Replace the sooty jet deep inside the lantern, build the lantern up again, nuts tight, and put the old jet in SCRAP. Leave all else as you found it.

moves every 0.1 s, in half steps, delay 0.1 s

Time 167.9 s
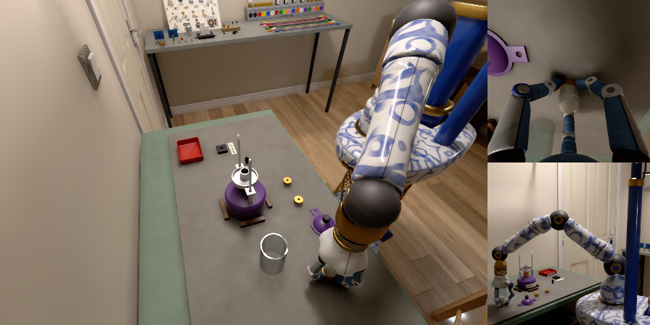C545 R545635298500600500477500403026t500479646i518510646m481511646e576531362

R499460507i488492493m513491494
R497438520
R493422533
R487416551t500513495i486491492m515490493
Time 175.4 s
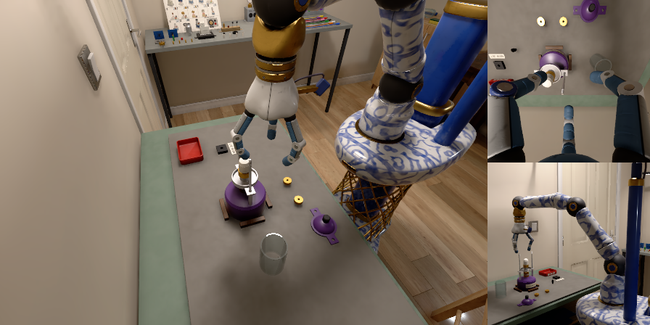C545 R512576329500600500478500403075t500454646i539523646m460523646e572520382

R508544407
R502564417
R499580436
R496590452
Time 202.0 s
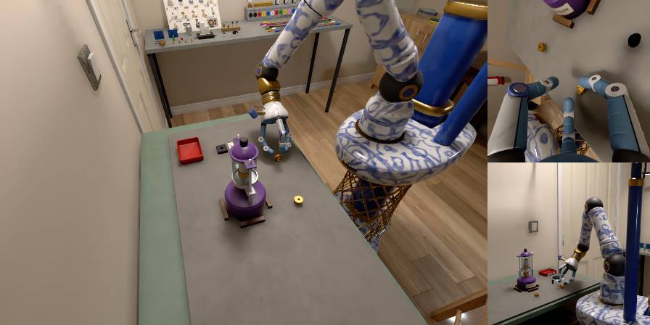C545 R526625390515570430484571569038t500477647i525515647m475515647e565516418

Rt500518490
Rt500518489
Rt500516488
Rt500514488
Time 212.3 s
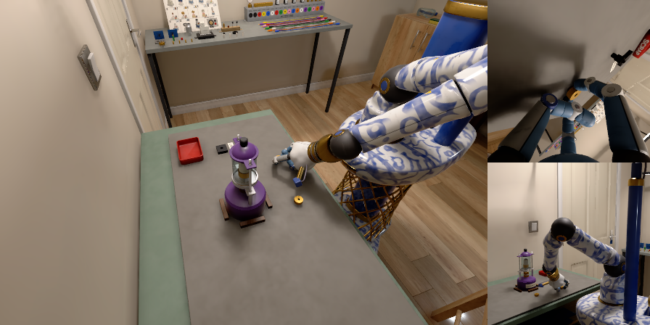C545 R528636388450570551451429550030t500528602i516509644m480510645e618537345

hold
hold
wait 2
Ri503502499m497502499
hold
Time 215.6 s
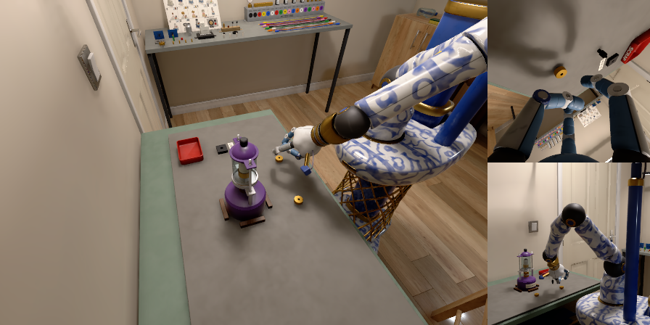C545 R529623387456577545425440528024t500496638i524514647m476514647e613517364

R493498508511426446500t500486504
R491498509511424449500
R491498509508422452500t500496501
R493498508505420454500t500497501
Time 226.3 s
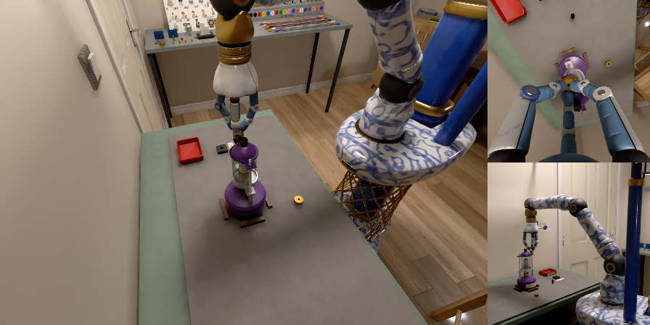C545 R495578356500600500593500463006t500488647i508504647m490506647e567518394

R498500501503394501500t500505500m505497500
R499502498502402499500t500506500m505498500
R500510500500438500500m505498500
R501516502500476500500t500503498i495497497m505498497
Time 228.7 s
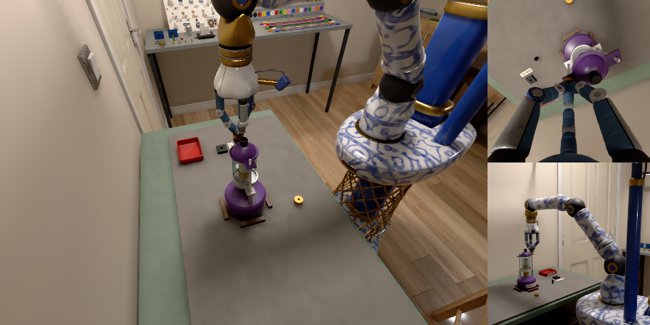C545 R495579356499600500419499441000t500493647i505503647m494503647e571518387

R500514500499616498500
R500516500499616498500
R500514500499616498500
R497514499499616498500
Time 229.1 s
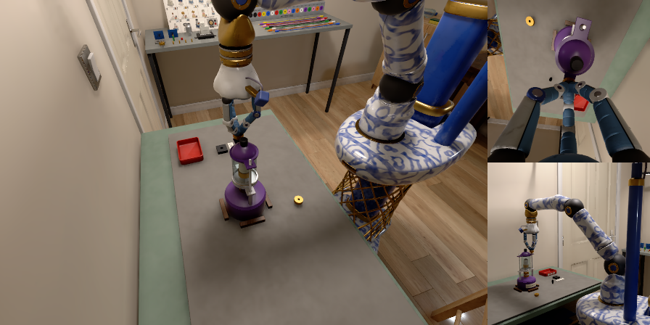C545 R495579356499600500402500520000t500493647i505503647m494503647e572519384

R499514498499616498500
R499514498499616498500
R499514498499616498500
R499514498499616498500
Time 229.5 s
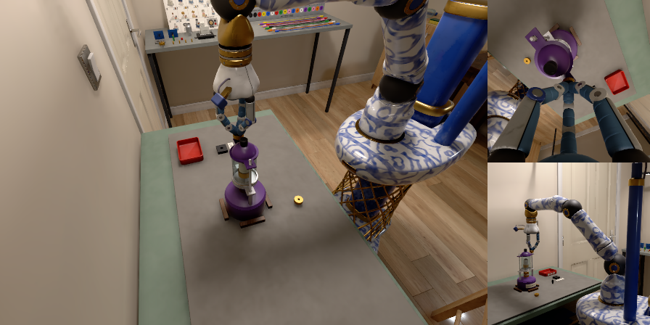C545 R495579356500600500449500586000t500493647i505503647m494503647e572520381

R500514500499616498500
R499514498500616500500
R499514498500616500500
R499514498499616498500
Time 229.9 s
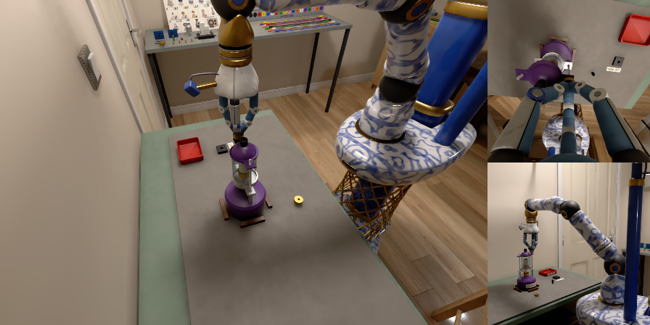C545 R495579356499600500529500596000t500493647i506503647m494503647e574521377

R497514499499610498500
R497514499499570498500
R499514498502528499500
hold
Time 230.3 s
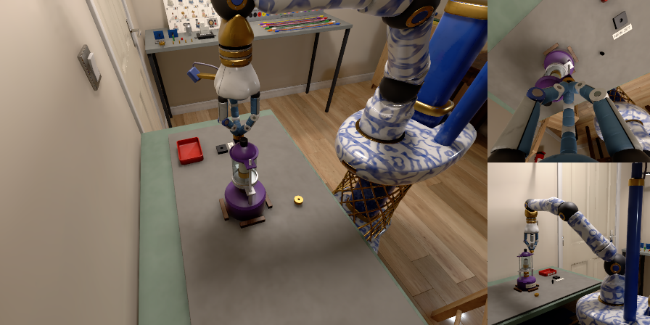C545 R495579356500600500572500569000t500492647i505503647m494503647e574522375

hold
R497496499
R498494501500494500500
R500494500500452500500
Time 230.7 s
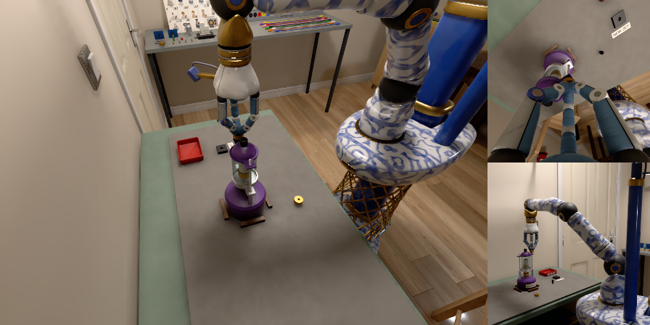C545 R494579356500600500571500570000t500493647i505503647m494503647e574522375

R503496501500406500500m511494494
R500498500500384500500
R500500500500380500500
R500498500500378500500
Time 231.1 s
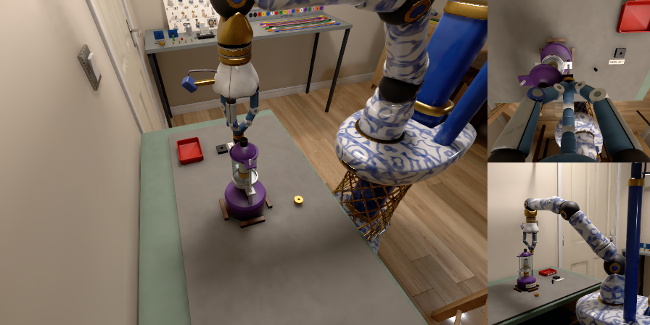C545 R495578356500600500502500600000t500492647i506503647m494503647e573521379

R500500500500378500500
R500500500500378500500t500505498i493496497m506497497
R501500502500378500500
R501500502501378502500t500504498i494496497
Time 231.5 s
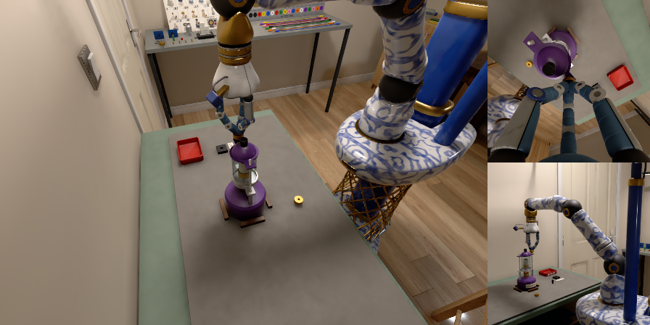C545 R495578356500600500423500564000t500492647i506503648m493503648e572519383

R500500500501378502500i494496496m506497496
R500498500502378499500
R498498501502378499500
R500500500500378500500
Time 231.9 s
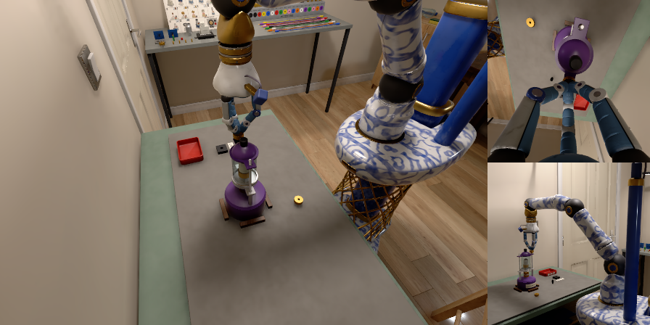C545 R495578356500600500402500480000t500492647i506503647m493503647e570518387

R502500499500378500500m505497497
R501500502502378499500
R498500501502378499500i495497497
R500500500500380500500
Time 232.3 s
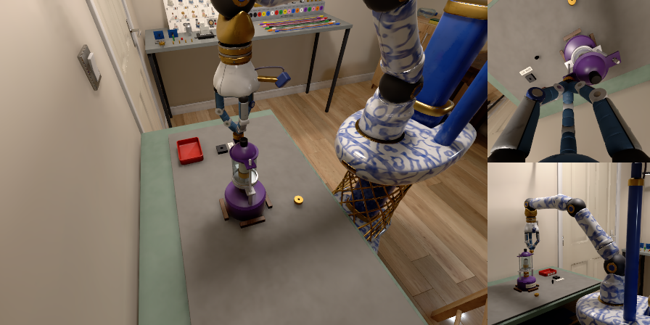C545 R495578356500600500455500411000t500492647i506503647m493503647e569518390

R502500499500380500500
R500500500501380502500
R500500500501378502500e498498508
R500500500502378499500
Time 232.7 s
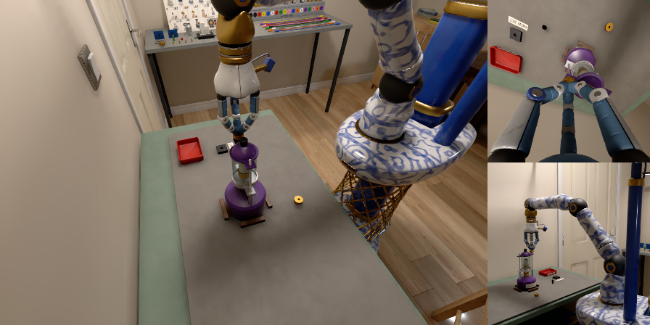C545 R495578356500600500541500409000t500492647i506503647m493503647e568518393

R500500500502378499500
R500500500500378500500
R501500502501378502500
R501500502501378502500t500504498
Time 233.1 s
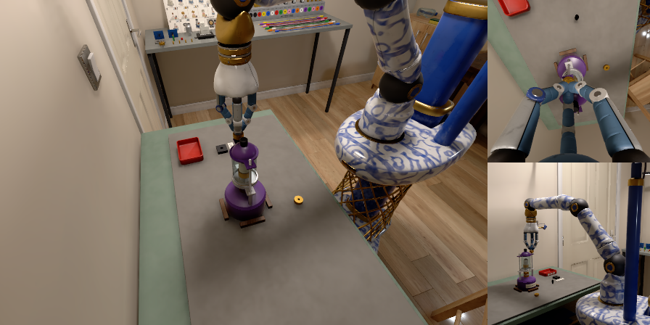C545 R495578356500600500597500476000t500492647i506503647m493503647e566518396

R500502500500388500500
R500508500500430500500
R500514500500474500500
R500512500
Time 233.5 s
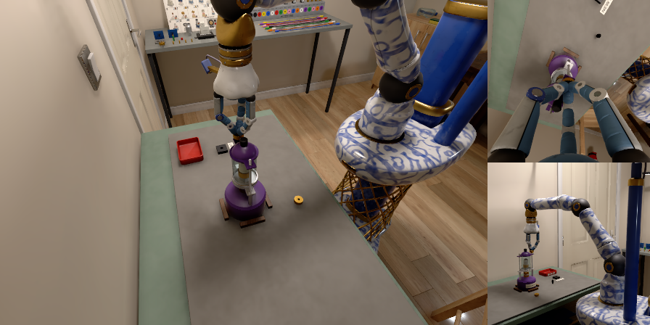C545 R495579356500600500596500529000t500492647i506503647m493503647e565518398

R500514500500508500500t500507496i491495495m509495495
R499514498500550500500t500508496i490495494m510495494
R499514498499596498500
R499512498499620498500
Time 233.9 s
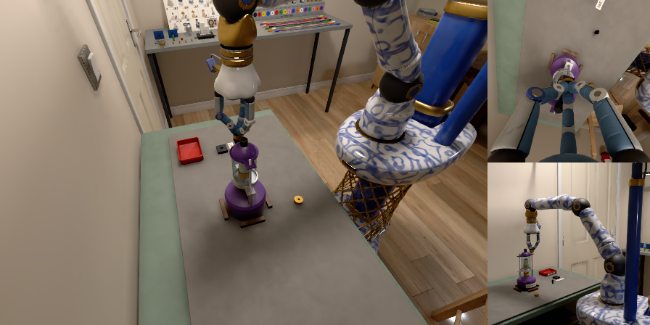C545 R495580356499600500600501496000t500492647i506503647m493503646e566518397

R499512498499624498500m510495495
R499512498499624498500t500508497i489494495m511495495
R498512501499624498500
R498514501499624498500t500508496
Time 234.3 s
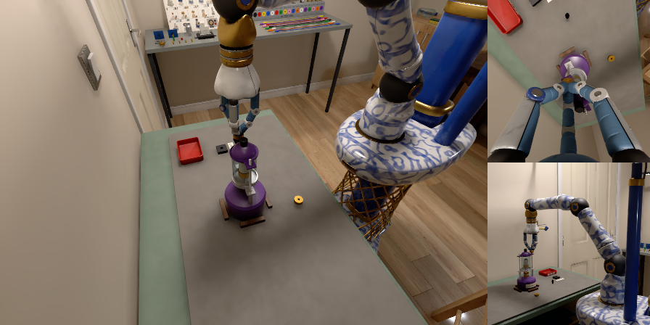C545 R495579356500600500559500419000t500493647i505503647m494503647e568517394

R498514501499624498500
R498514501499626498500
R498514501499626498500
R498514501499624498500
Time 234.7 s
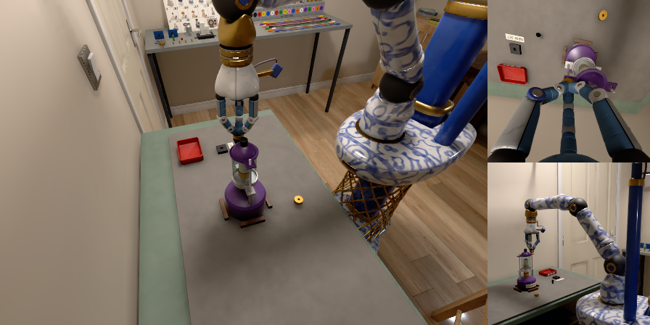C545 R495579356499600499474499403000t500492647i505503647m494503647e569517391

R498514501501624497500
R499514503501624497500i489494494e507504476
R499514503499626498500e510504476
R501514502499626498500
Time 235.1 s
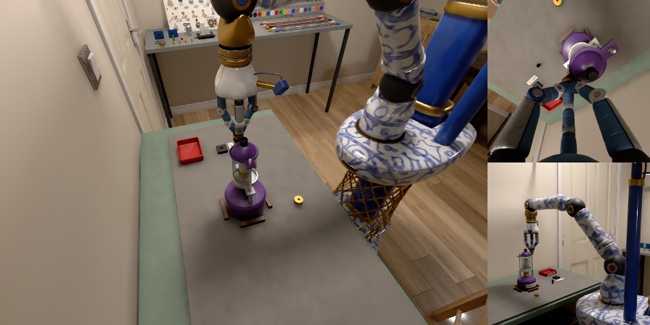C545 R495579356499600499408499460000t500493647i505503647m494503647e571518387

R499514503501624497500
R501514502501624497500
R501514502499624498500
R501514502499624498500
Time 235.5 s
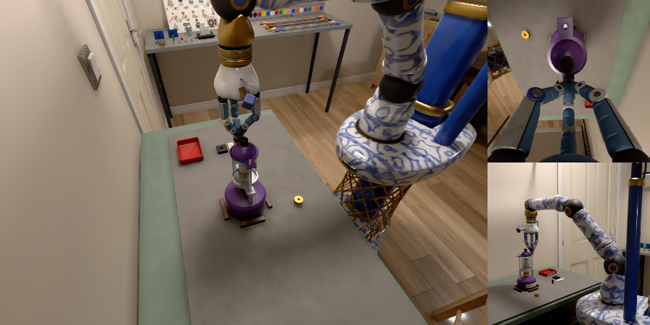C545 R495579356499600499411500547000t500492647i506503647m494503647e572519383

R501516502501626497500
R502516499501626497500i488494494
R502516499499624498500
R503516501499624498500
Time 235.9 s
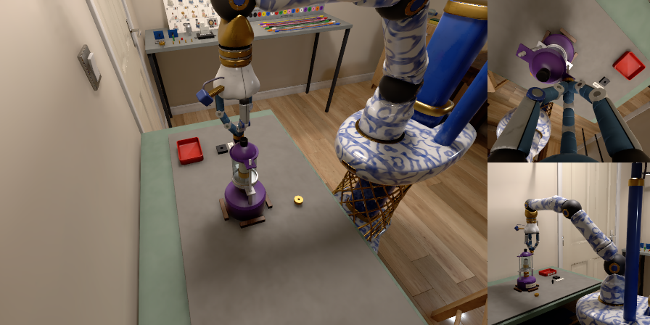C545 R495580356499600499481500598000t500492647i506502647m494503647e573520380

R502516499501626497500
R502516499501626497500
R502516499499616498500i489495494
R502516499499574498500
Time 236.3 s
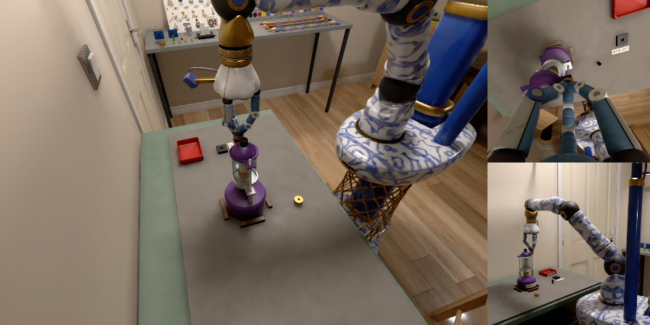C545 R495580356499600500564501577000t500492647i506502647m494502647e574521376

R501516497501530497500
hold
hold
R501504497
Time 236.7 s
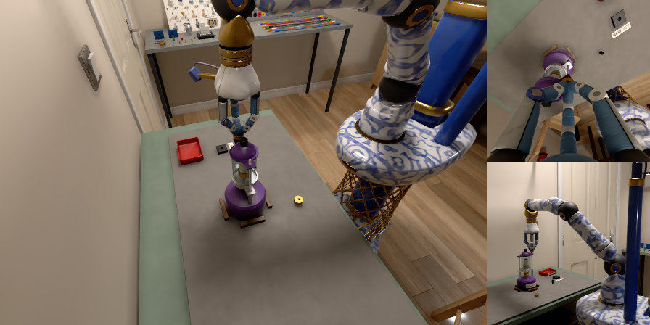C545 R495580356499600500573500569000t500492647i506502647m494502647e574522376

R501494497499492498500
R500492500500452500500
R501494502500408500500e499494507
R500498500500384500500
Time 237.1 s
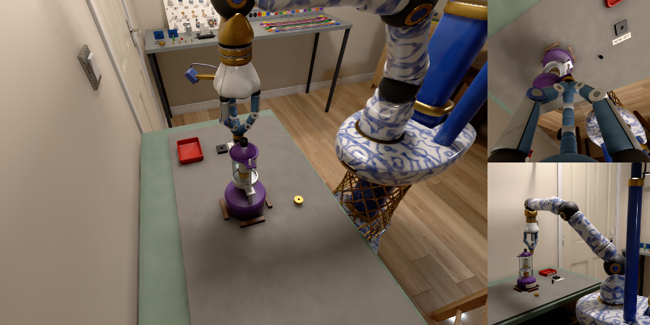C545 R495578356500600500545500589000t500492647i505503647m494502647e574521377

R499498498500378500500
R500498500501376502500
R501500502501378502500
R500500500500380500500t500506497i493496496m507497496
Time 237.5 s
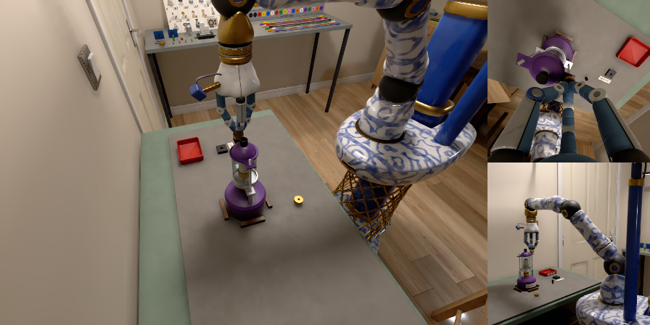C545 R495579356500600500458500591000t500492647i505503647m494503647e573520380

R500498500500378500500t500505498i494497497m506498497
R500500500500378500500
R500500500502380499500t500505498m506497497
R500500500502380499500
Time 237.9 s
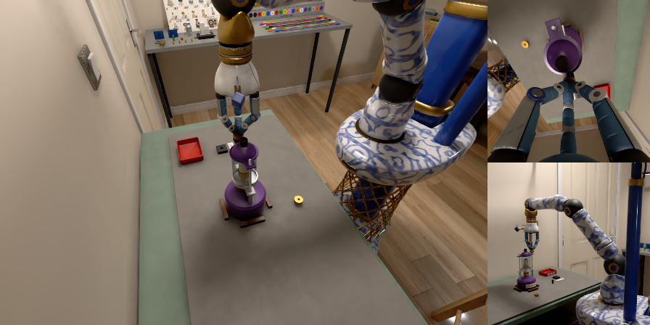C545 R495578356500600500403500524000t500492647i506503648m493503648e571519384

R500500500500378500500
R501500502500378500500i494496496m505497496
R501500502501378502500
R500500500501378502500t500504497
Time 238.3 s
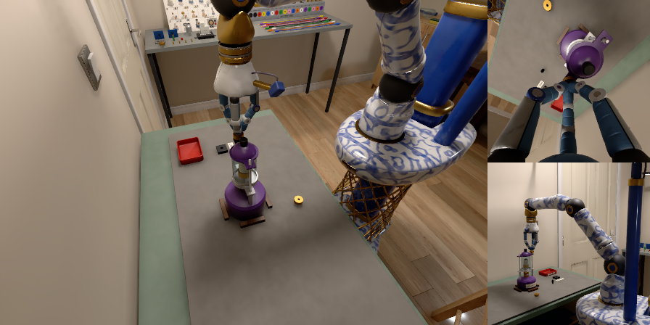C545 R495578356500600500421500439000t500492647i506503647m493503647e570518388

R500500500502378499500
R498500501502378499500
R500500500500380500500i495497497
R500498500500380500500
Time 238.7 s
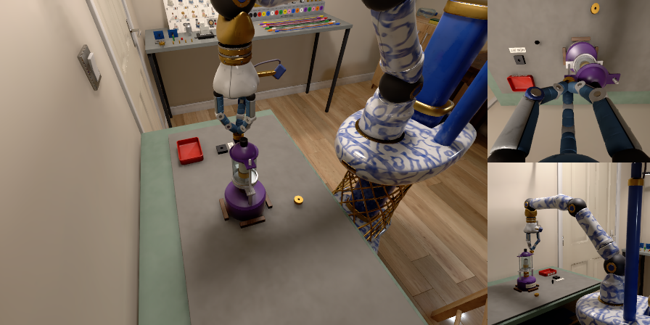C545 R495579356500600500498500400000t500491647i506503647m493503647e569517391

R500498500501380502500
R500500500501378502500
R500500500502378499500
R500500500502378499500t500504498
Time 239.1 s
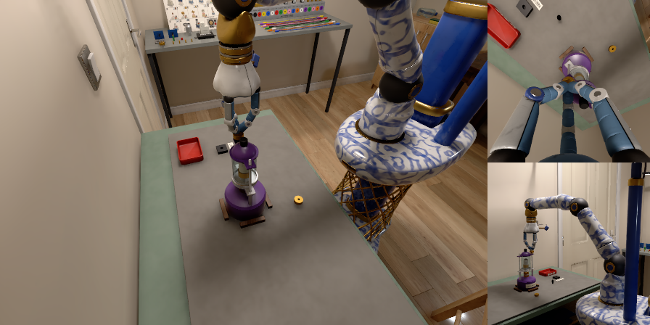C545 R495578356500600500577500436000t500491647i506503647m493503647e567518395

R500502500500378500500e498500508
R500500500501378502500
R500500500501386502500
R500508500500428500500i495498497
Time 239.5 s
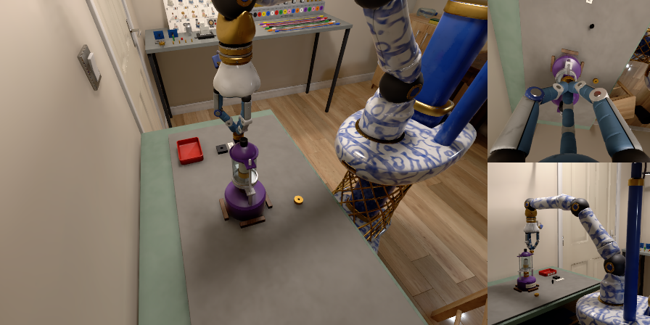C545 R495578356500600500598500518000t500491647i506503647m493503647e566518397

R500516500
R500514500500496500500
R500510500500508500500
R500510500500550500500t500507496i491495495m509496495
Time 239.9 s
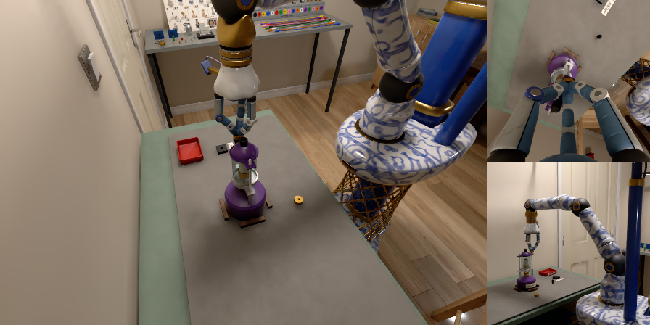C545 R495580356500600500596501528000t500491647i506503646m493502646e566518397

R500510500500596500500t500508497i490495495m510495495
R499510498499620498500
R499510498499624498500t500508497
R499510498499624498500
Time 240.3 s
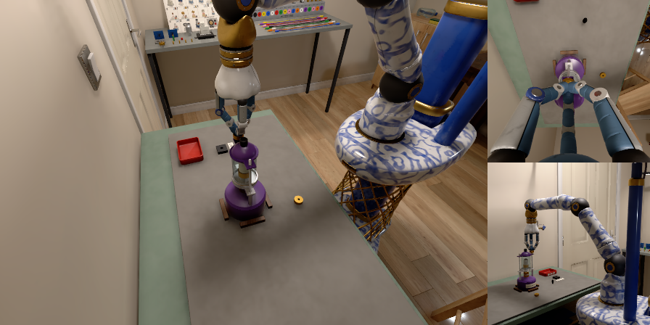C545 R495580356500600500588500453000t500492647i506503647m494503647e567517395

R499512498499624498500m510495495
R498512501499626498500i489494495
R498512501499626498500
R498512501499624498500t500508496
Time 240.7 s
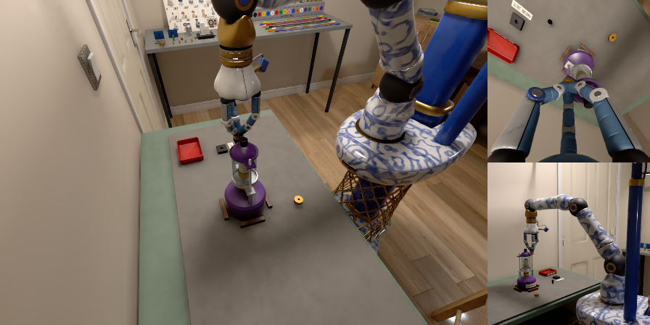C545 R495580356500600500518500402000t500492647i505503647m494503647e569517392

R498512501500624500500
R498512501500624500500
R498512501499624498500
R498512501499624498500
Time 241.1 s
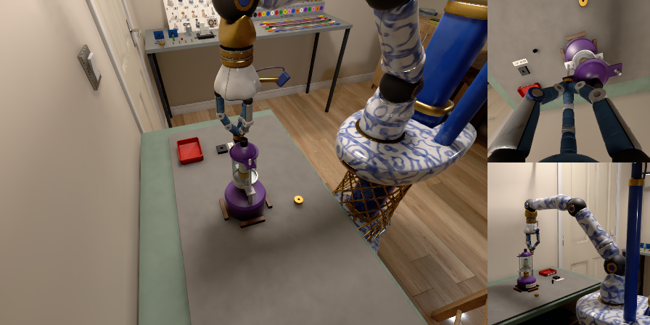C545 R495580356500600500435499424000t500492647i505503647m494503647e570518389

R498512501499626498500i489494494
R499512503499624498500
R499512503499626498500
R499512503501624497500e509508475
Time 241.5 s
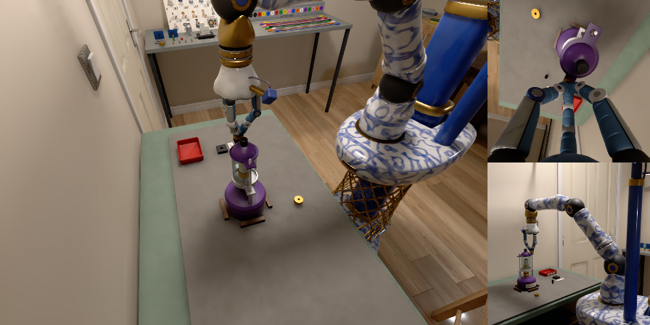C545 R495580356500600499400500504000t500492647i505503647m494503647e571518386

R499512503501626497500
R501512502501626497500
R501512502500624500500
R501514502500624500500i489495494
